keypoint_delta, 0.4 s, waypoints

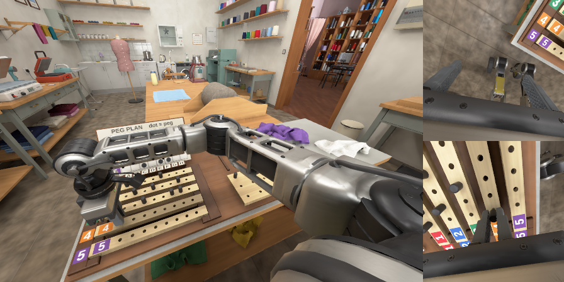R -251 382 208, 0 100 -1, 35 -1 -94, 12. L -357 255 14, 0 100 0, 81 0 59, 110. Base. Head -36 33. Camera 438, 0 55 84, 100 0 0

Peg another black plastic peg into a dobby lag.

R501519500503499488495499511 B500500500
